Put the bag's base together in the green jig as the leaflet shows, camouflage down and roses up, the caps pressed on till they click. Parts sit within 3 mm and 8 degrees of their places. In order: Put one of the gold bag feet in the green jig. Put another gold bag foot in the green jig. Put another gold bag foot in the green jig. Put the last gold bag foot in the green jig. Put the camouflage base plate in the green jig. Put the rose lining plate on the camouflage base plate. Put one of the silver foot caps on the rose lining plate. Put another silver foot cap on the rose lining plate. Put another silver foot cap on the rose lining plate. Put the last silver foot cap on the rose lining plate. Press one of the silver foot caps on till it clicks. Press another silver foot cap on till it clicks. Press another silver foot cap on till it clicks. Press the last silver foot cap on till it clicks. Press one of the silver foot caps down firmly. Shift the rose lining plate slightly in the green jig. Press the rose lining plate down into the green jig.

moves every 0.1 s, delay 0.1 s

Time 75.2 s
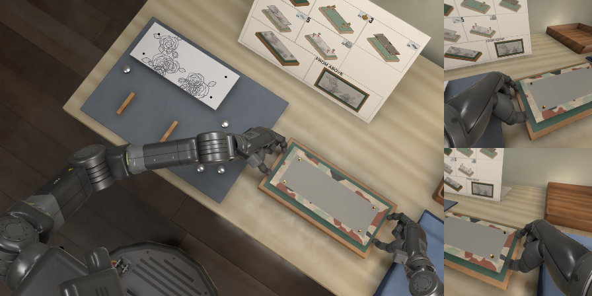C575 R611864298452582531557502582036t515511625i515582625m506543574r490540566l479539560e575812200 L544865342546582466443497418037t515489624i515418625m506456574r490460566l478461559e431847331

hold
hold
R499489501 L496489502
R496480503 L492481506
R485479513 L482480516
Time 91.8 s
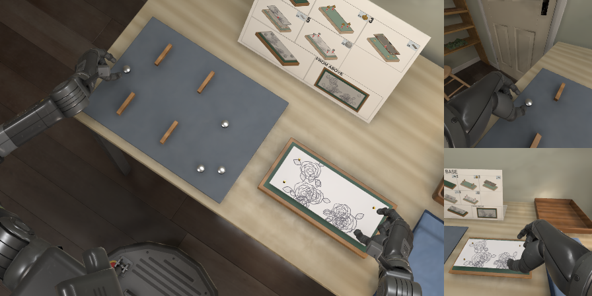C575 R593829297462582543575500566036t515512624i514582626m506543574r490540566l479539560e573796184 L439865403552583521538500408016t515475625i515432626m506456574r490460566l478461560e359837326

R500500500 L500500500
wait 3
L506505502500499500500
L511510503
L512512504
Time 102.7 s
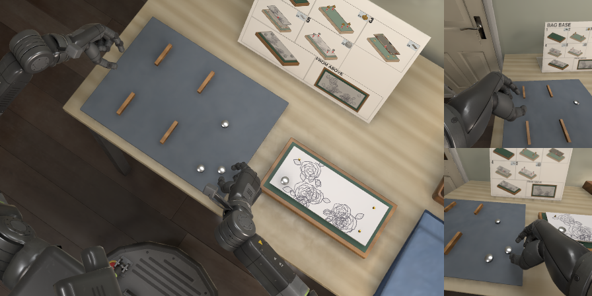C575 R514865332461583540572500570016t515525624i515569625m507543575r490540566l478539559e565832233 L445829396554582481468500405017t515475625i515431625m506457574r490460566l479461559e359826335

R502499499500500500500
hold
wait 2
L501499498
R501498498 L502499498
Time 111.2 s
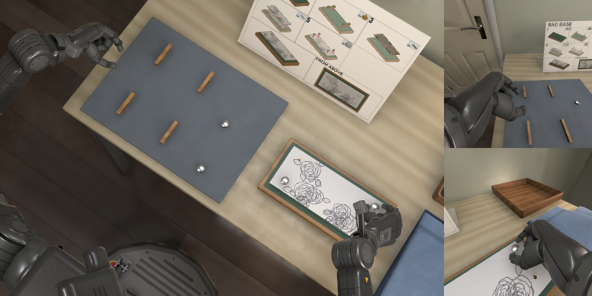C575 R606861310498582557600499504016t516525624i515569626m506543572r490540564l478540557e575815204 L446829396554582481468500405017t515475625i515431625m506457574r490460566l479461559e359826335

R491480500500498500500m500500502
R478483509500495500500l501499501
R466489519500492500500
R459493525500489500500
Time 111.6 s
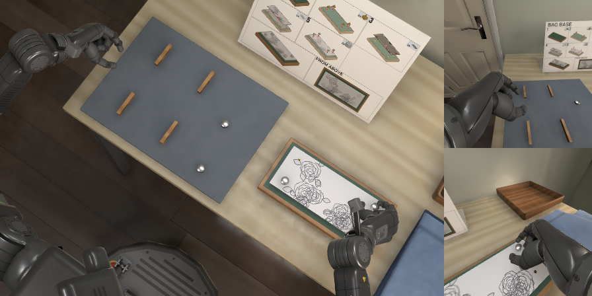C575 R599855312495582557600499509016t516525624i515569626m506543574r490540566l478540559e575813203 L446829396554582481468500405017t515475625i515431625m506457574r490460566l479461559e359826335

R456495527500488500500l500499501e500506521
R455496528500489500500e499506524
R455497527500490500500e498508526
R454498527500490500500e497510528
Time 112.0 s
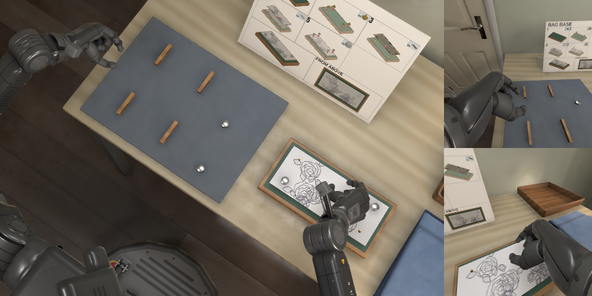C575 R580853324487583555597499525016t516525624i515569626m506543574r490540566l478539560e575816212 L446829396554582481468500405017t515475625i515431625m506457574r490460566l479461559e359826335

R454499527500490500500e495510530 L500499499
R455499527500490500500e494509530
R455499528500489501500e492508532
R456499527500489501500e491507532
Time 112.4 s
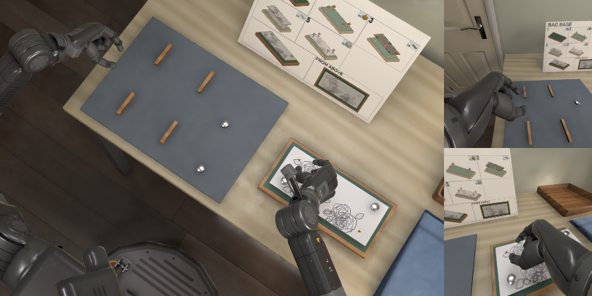C575 R561853336479583552592499539016t516525624i515569626m506543574r490540566l478539560e573820225 L446829396554582481468500405017t515475625i515431625m506457574r490460566l479461559e359826335

R455500527501489500500e489507533
R455503527501489500500e487508533
R455506527500489500500e485508533
R456509527500489500500e483508532
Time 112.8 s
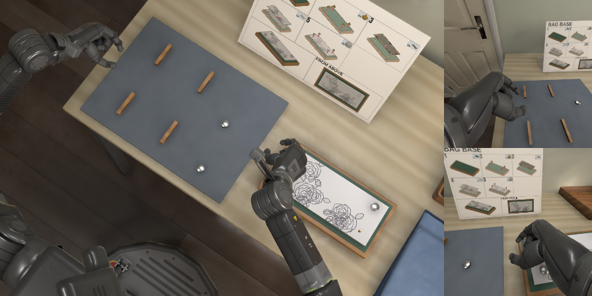C575 R541854348470583548585500553016t516525624i515569626m506543574r490540566l478539560e569823238 L446829396554582481468500405017t515475625i515431625m506457574r490460566l479461559e359826335

R457514526500489500500e482509530
R459519524500489500500e480510527
R464519521501491500500e481510523
R472515516501493500500
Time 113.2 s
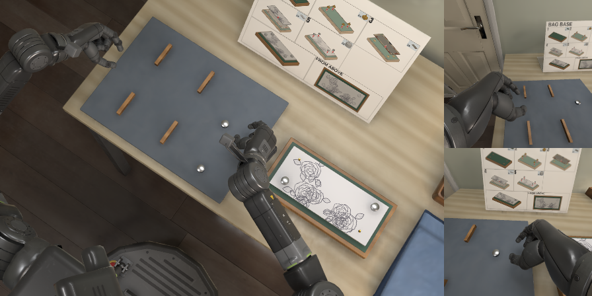C575 R523861359463583542575500566016t516525624i515569626m506543574r490540566l478539560e561827251 L446829396554582481468500405017t515475625i515431625m506457574r490460566l479461559e359826335

R483510510500495500500
R493503503
hold
hold
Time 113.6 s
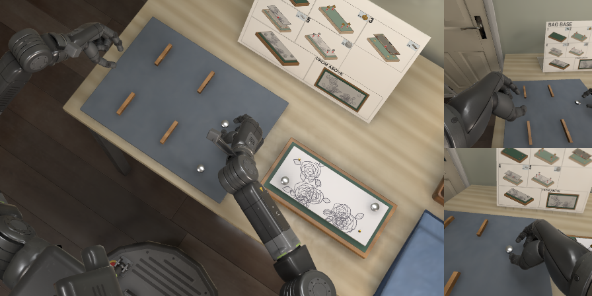C575 R516865363461583540571500571016t516525624i515569626m506543574r490540566l478539560e556829257 L446829396554582481468500405017t515475625i515431625m506457574r490460566l479461559e359826335

R501499499
R499502502
R495507506
R493510507501500501500
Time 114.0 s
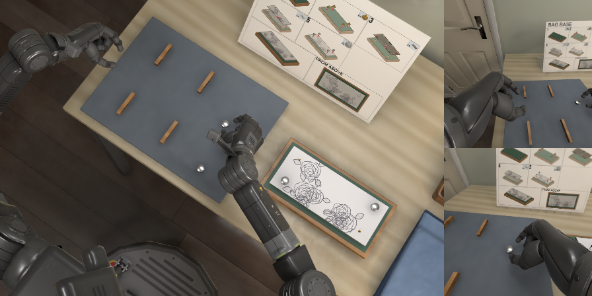C575 R516866364461583540571500570016t516525624i515569626m506543574r490540566l478539560e556829257 L446829396554582481468500405017t515475625i515431625m506457574r490460566l479461559e359826335

R493510506
R496509504t499505500i500494500
R497507503
R498504501i500494500
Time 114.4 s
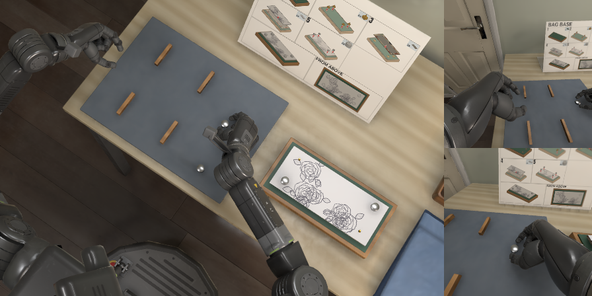C575 R514871367460582540571500570013t515527624i515567626m506543574r490540566l478539560e552832259 L446829396554582481468500405017t515475625i515431625m506457574r490460566l479461559e359826335

R500502499500501500500t500504500i500494500
Rt500504500i501494500
Ri501496500
Rt500503499i501495498
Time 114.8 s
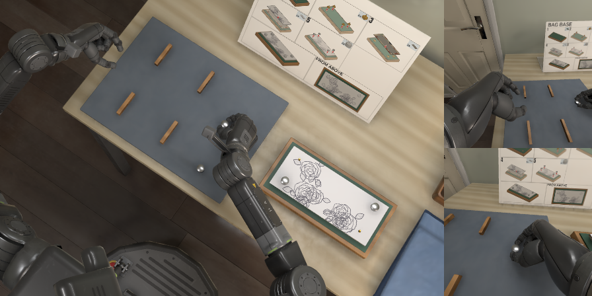C575 R513871367460582541571500570008t515530625i515562626m506543574r490540566l478539560e551833259 L446829396554582481468500405017t515475625i515431625m506457574r490460566l479461559e359826335

Rt500508498i501492497m500500498r500500498l501501498
Rt501512496i502488495m500500497r500500497
Rt500512496i501489496l501501497
Rm500500497r500500497l501500497
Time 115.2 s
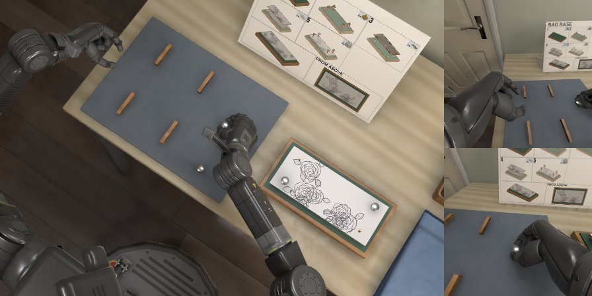C575 R513871367460582541571500570007t516530624i516560625m506543572r490540564l479540558e551833259 L446829396554582481468500405017t515475625i515431625m506457574r490460566l479461559e359826335

R501495499t500512497m500500497r500500497
R503484497i502490497m500500497l500500498
R509475491500502500500t500511498i501491498m500500497r500500497l500500498e512488496
R519473481500506500500t501507498i501495499m500500497l500500498e518488487
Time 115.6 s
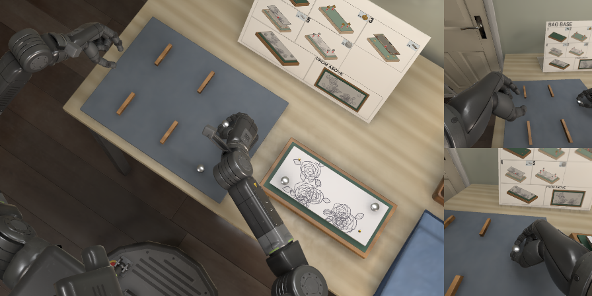C575 R514867366460582541572500570007t515530624i516560625m506544569r490540561l479540555e552832259 L446829396554582481468500405017t515475625i515431625m506457574r490460566l479461559e359826335

R527475471500509500500t501505499m500500497r500501498l500501498e521491478
R534476465500511500500t501506498m500501498e522493472
R537480463500512500500t501507498i501492498r500502499e522493468
R539485461500512500500t501509498m500501499e521494465
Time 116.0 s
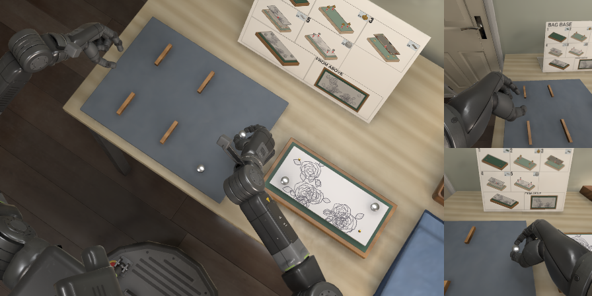C575 R526857355466582546581500559007t515530624i516561626m506544566r490541559l478541553e561828251 L446829396554582481468500405017t515475625i515431625m506457574r490460566l479461559e359826335

R539490461500511500500t501510498i501490497m500500498r500501499l500501499e519494462
R539494460500511500500t501511497i502489496r500501498e517494460
R539497460500511500500t501512497i502488496m500500498l500501499e514493459
R539499460500510501500e512492458
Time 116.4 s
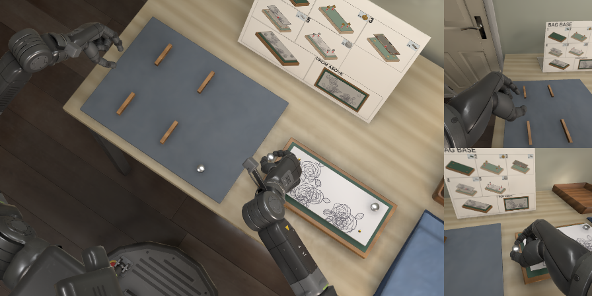C575 R543854338475582551589500545007t516531624i516560625m506545564r490542557l478542552e569825235 L446829396554582481468500405017t515475625i515431625m506457574r490460566l479461559e359826335

R540500460500511501500t501510497i501490497r499501499l500500499e511490457
R540500460500511500500t501506498i501494498
R539500460500511500500i500495499m500500501r500500501l501499501
R539499461500510500500t501506499m500500502r500499502l501499502
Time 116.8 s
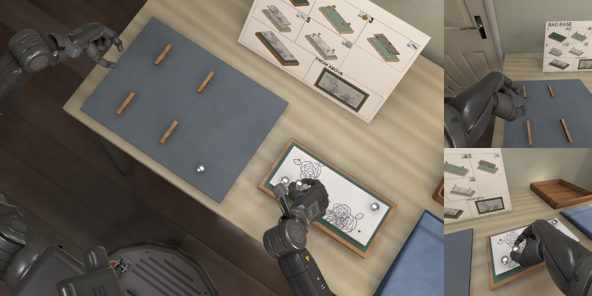C575 R560854322483582555595500530007t516530624i516560626m506545563r490543556l478542551e573821217 L446829396554582481468500405017t515475625i515431625m506457574r490460566l479461559e359826335

R539501461499510500500m500499503
R540502460499511500500t500505499r500499502e501479462
R539504461500512500500e499479465
R539505461500512500500e497480466
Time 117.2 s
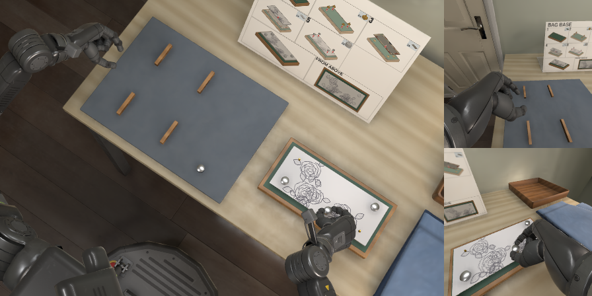C575 R577855305491582556599500514007t516531624i515561626m507544566r490542559l479541553e574814200 L446829396554582481468500405017t515475625i515431625m506457574r490460566l479461559e359826335

R535506466500511500500
R526506474500508500500
R516506484500505500500
R507503493
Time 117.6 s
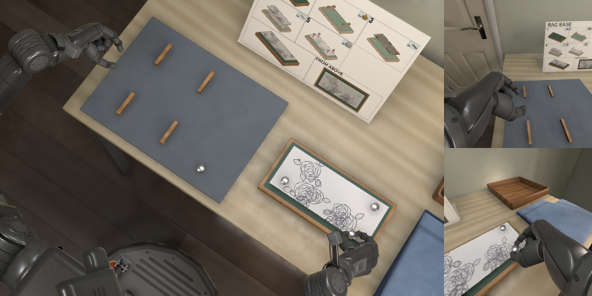C575 R591857292499582557600501500007t516530624i515561626m507544566r490541559l479541553e573807188 L446829395554582481468500405017t515475625i515431625m506457574r490460566l479461559e359826335

hold
hold
R506500506
R512502512501500499500
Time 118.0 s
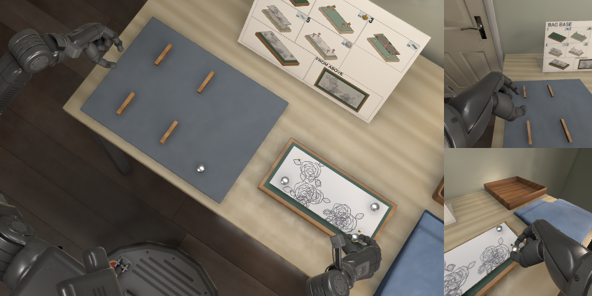C575 R592858292500582557600500499007t516530624i515561626m507544566r490541559l479541553e573807187 L446829396554582481468500405017t515475625i515431625m506457574r490460566l479461559e359826335

R512503512
R507503507
R503503503
R500503501
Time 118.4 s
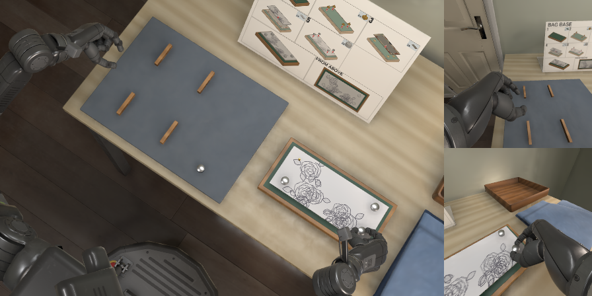C575 R596859296501582558600500499007t516530624i515561626m507544566r490541559l479541553e573809190 L446829396554582481468500405017t515475625i515431625m506457574r490460566l479461559e359826335

R500503500
R500502499
R500502499
R500502499
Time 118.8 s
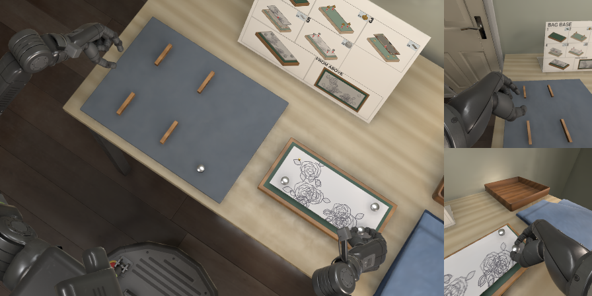C575 R596861296501581558600500500007t516530624i515561626m507544566r490541559l479541553e573810190 L446829396554582481468500405017t515475625i515431625m506457574r490460566l479461559e359826335

hold
hold
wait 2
R500500499
hold
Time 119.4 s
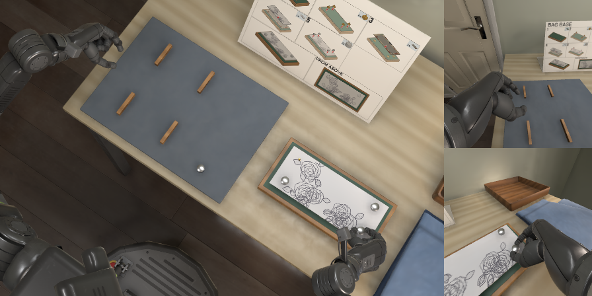C575 R596861296501581558600500499007t516530624i515561626m507544566r490541559l479541553e573810190 L446829396554582481468500405017t515475625i515431625m506457574r490460566l479461559e359826335

hold
Rt500503499i500497499
Rt499500500i500499500
Rt500499500i500501500
Rt500498500i500502500
R500500500t500498500i500502500
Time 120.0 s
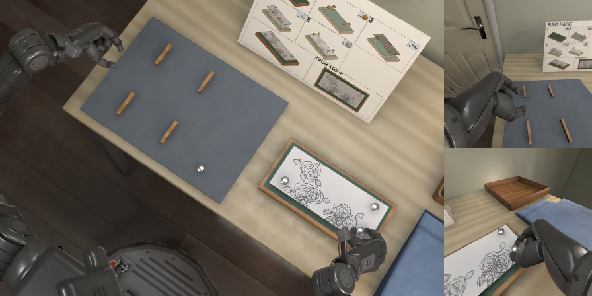C575 R596862296501581558600500499009t516529625i515562626m507544566r490541559l479541553e573810190 L446829396554582481468500405017t515475625i515431625m506457574r490460566l479461559e359826335

Rt500497500i499503500
Rt500495500i500507500m500500502r500500502l500500502
Rt500495500i500507499r500500503
Ri500507499m500500502r500500504
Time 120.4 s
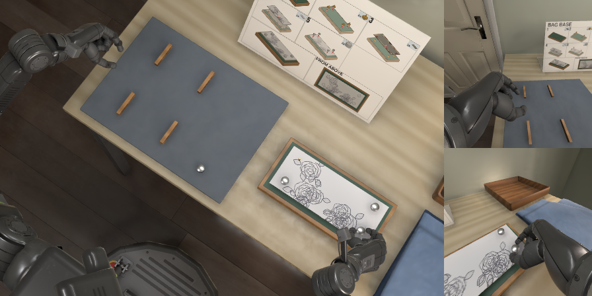C575 R596862296501582558600500499015t516525625i515567626m507544567r490541560l478541554e573810190 L446829396554582481468500405017t515475625i515431625m506457574r490460566l479461559e359826335

Rt499499500i499502500m500500502l500500502
R500494498i499499500m500500506r500500502
R498485496i500498500m500500502r500500502
R491480499500498500500t500501500m500500502l500500502
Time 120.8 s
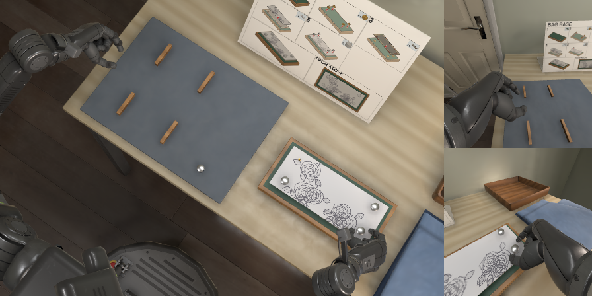C575 R596860295501582558600500499019t515523624i515570625m507543572r490541563l478541556e573810190 L446829396554582481468500405017t515475625i515431625m506457574r490460566l479461559e359826335

R478483506500494500500t500502500m500500502
R466489512500490500500r500499501
R457493517500487500500e502504510
R453495520500486500500r500499501l501499501e503507515
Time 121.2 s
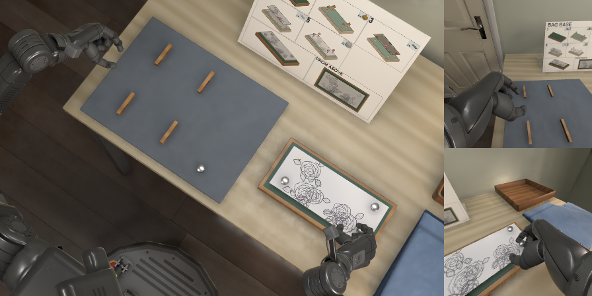C575 R585854298495582558600500510017t515525624i515569625m507543574r490541565l478541558e573809190 L446829396554582481468500405017t515475625i515431625m506457574r490460566l479461559e359826335

R452496521500486500500e502511519
R452497520500487500500e501514522
R452498520500488500500l500499501e501515525
R452499520500488500500
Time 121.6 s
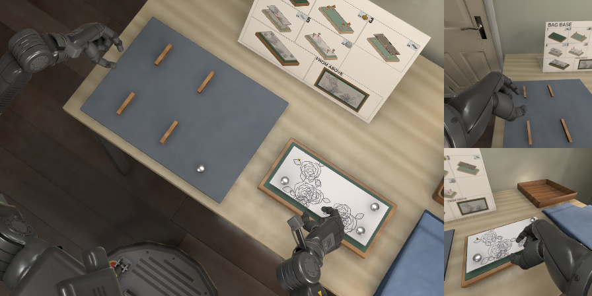C575 R564853307484582555596499529017t515525625i515569625m507543574r490540566l479540559e574813197 L446829396554582481468500405017t515475625i515431625m506457574r490460566l479461559e359826335

R453499520500488500500
R452499520499487500500
R451499520499487500500
R451500520500487500500e494513535
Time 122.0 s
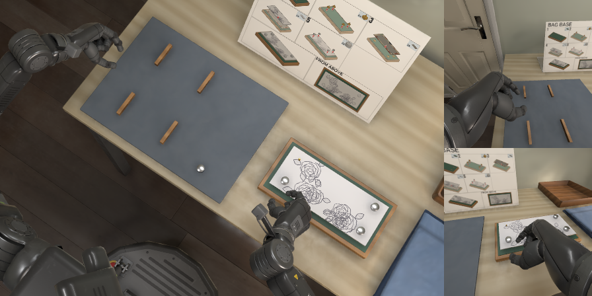C575 R544853316474582550589500546017t515525625i515569625m507543574r490540566l478539560e574821210 L446829396554582481468500405017t515475625i515431625m506457574r490460566l479461559e359826335

R452503520500487500500e492512535
R454507520500487501500e490514534
R454511520500487501500e488516532
R455515519500487500500e485516531
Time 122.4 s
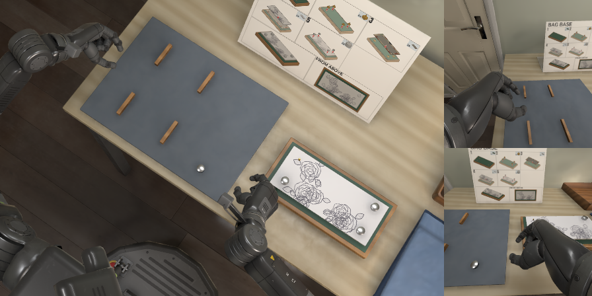C575 R523856324465582544579500562017t515525625i515569625m507543574r490540566l478539560e570827225 L446829396554582481468500405017t515475625i515431625m506457574r490460566l479461559e359826335

R456518518500487500500e484515528
R462519515500488500500e485513523
R471515512500491500500e488510517
R482510507501495500500
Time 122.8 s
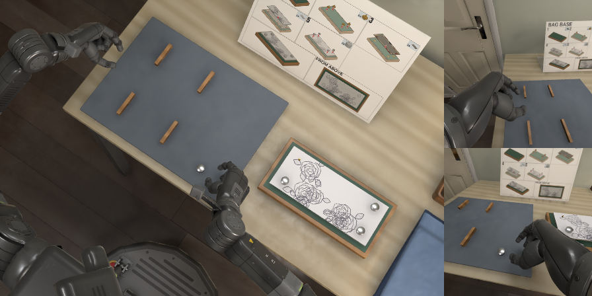C575 R505863332458583537566500575017t515525625i515569625m507543574r490540566l478539560e564833237 L445829396554582481468500405017t515475625i515431625m506457574r490460566l479461559e359826335

R493504502501498500500
R499500499
hold
hold
hold
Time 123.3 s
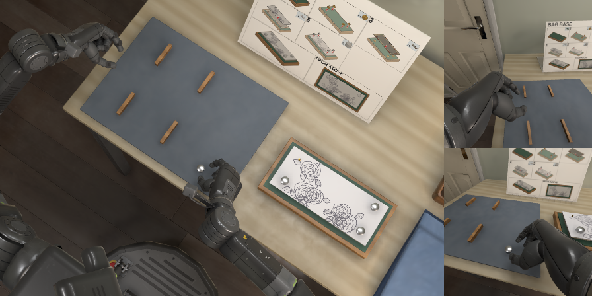C575 R502865333457583536564500577017t515525625i515569625m507543574r490540566l478539560e561835240 L446829396554582481468500405017t515475625i515431625m506457574r490460566l479461559e359826335

hold
R501499499
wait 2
R497504503
R493509507
R491511507
R492510506t500503500i500498500
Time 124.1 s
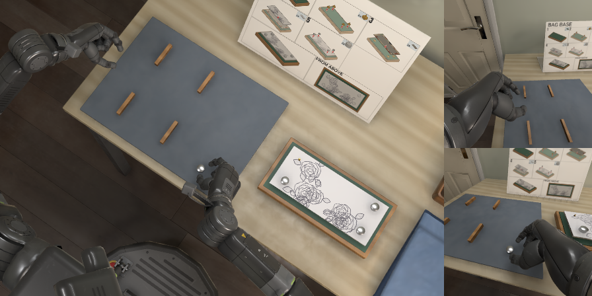C575 R500867335457583536564500577017t515525625i515569625m507543574r490540566l478539560e560836241 L446829396554582481468500405017t515475625i515431625m506457574r490460566l479461559e359826335

R495509503t500505500i500496500
R498507501t500505500i500496500
R500504500t500505500i500495500
Rt500504500i500495500
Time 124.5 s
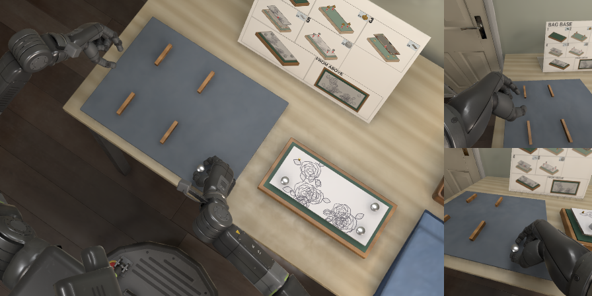C575 R498871337457583536564500577011t515529625i515566625m507543574r490540566l478539560e557839243 L446829396554582481468500405017t515475625i515431625m506457574r490460566l479461559e359826335

R500501499499500500500t499505500i500495500
Rt499505500i500497500
R501501500t499504499i500496499
Rt499508497i501492497m500500498r500500498l501501498
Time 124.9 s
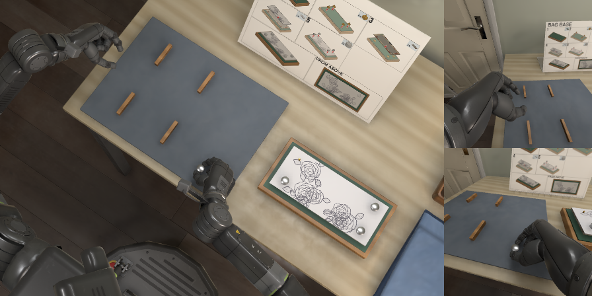C575 R498871337457583536564500577007t516531625i515563626m507543574r490540566l478539560e557839243 L446829396554582481468500405017t515475625i515431625m506457574r490460566l479461559e359826335

Rt500512496i502488496m500500497r500500497
Rm500500497l501501497
R501499499m500500497r500500497
R502491499m500500497r500500497l500500498
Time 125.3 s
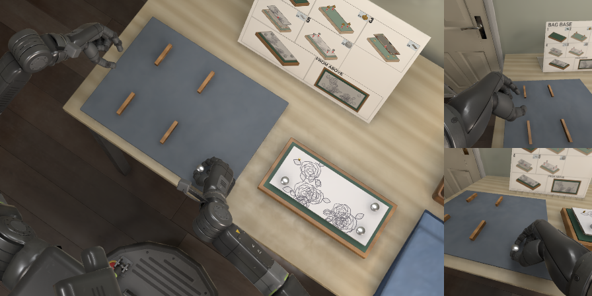C575 R498871337456583535564500577006t516531625i515561625m507544571r490540563l479540557e557839243 L445829396554582481468500405017t515475625i515431625m506457574r490460566l479461559e359826335

R504481499t499510497i501491498m500500497l500500498e506490504
R511473499501503500500t500507498i501495499m500500497r500500497l500500498e509486503
R521472498500506500500t501506499i501496499m500500497l500501498e511486499
R531472497500509500500t501505499r500501498e513486494
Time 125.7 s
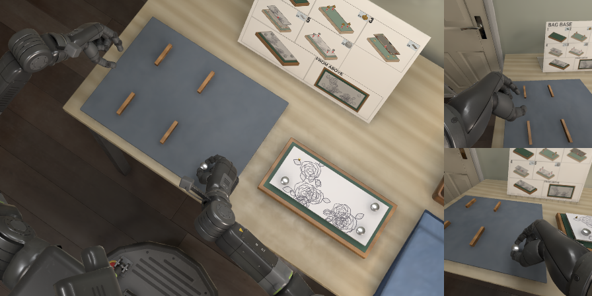C575 R501864337458583537566500575006t515532624i515562626m507544568r490540560l479540555e559835244 L446829396554582481468500405017t515475625i515431625m506457574r490460566l479461559e359826335

R539474497500511500500r500502499e514485490
R545481497500511500500e515486485
R549488497500510500500e515487481
R550495496500509500500e513489478
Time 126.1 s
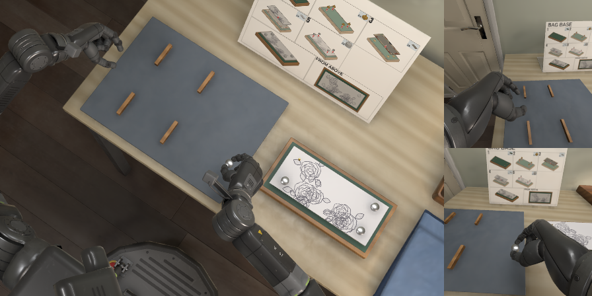C575 R518855336464583543576500564007t515532625i516563626m507544566r490542559l478541554e565829240 L446829396554582481468500405017t515475625i515431625m506457574r490460566l479461559e359826335

R550497497500509500500e512490478
R550500497500509500500e510491479
R550501497500509500500e508492481
R549503497501510500500e506494483
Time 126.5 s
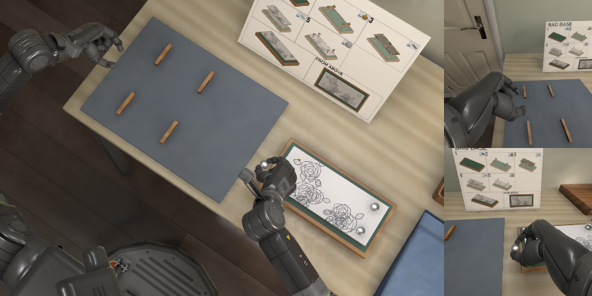C575 R540854335469583547584501554007t515532625i516563626m507544566r490542559l478541554e570825231 L446829396554582481468500405017t515475625i515431625m506457574r490460566l479461559e359826335

R546506496501511500500
R536508497500509500500
R525507498500506500500
R513504498t502505499m500500501r500500501
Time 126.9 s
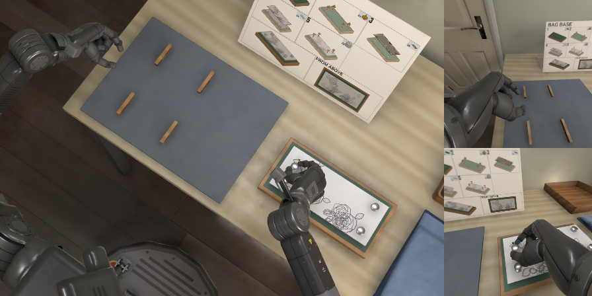C575 R557857335476582551591501542007t515532625i516563626m507544566r490542559l478541554e572823225 L446829396554582481468500405017t515475625i515431625m506457574r490460566l479461559e359826335

hold
hold
hold
hold
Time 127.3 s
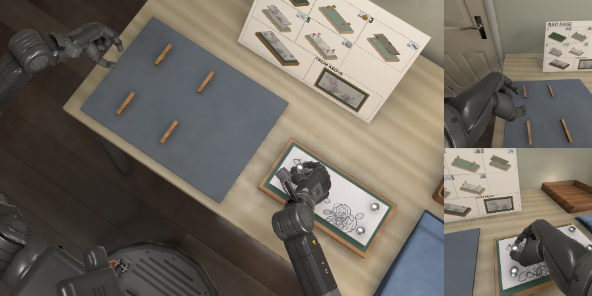C575 R559858334477582552591500541007t517532625i516563625m507544567r490542560l478541554e572823224 L446829396554582481468500405017t515475625i515431625m506457574r490460566l479461559e359826335

hold
R499500500
hold
hold
hold
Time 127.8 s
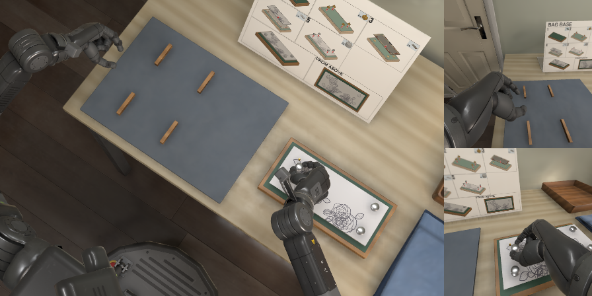C575 R559858335477582552591500541007t517532625i516563625m507544567r490542560l478541554e572824224 L446829396554582481468500405017t515475625i515431625m506457574r490460566l479461559e359826335

R502500507
R503501515501501500500
R502502515
R501503510
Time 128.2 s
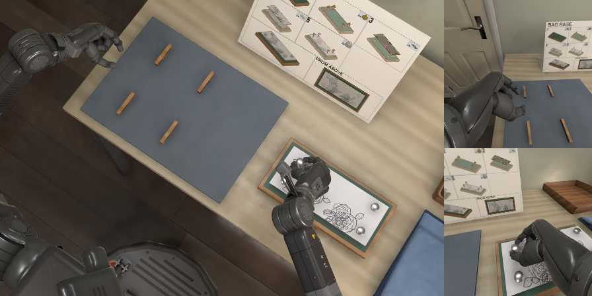C575 R560858339477582552592500540007t517532625i516563625m507544567r490542560l478541554e571824227 L446829396554582481468500405017t515475625i515431625m506457574r490460566l479461559e359826335

R501503504
R501503500
R500503498
R500502498
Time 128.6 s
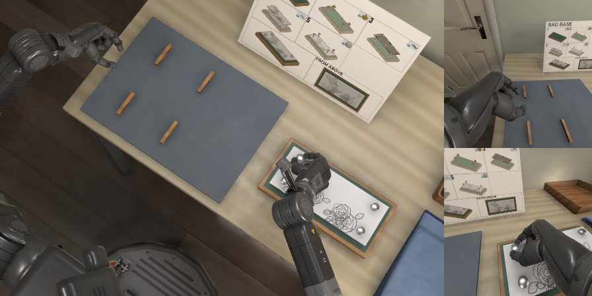C575 R560860341477582552592500540007t517532625i516563625m507544567r490542560l478541554e570826229 L446829396554582481468500405017t515475625i515431625m506457574r490460566l479461559e359826335

R500502499
hold
R500500499
hold
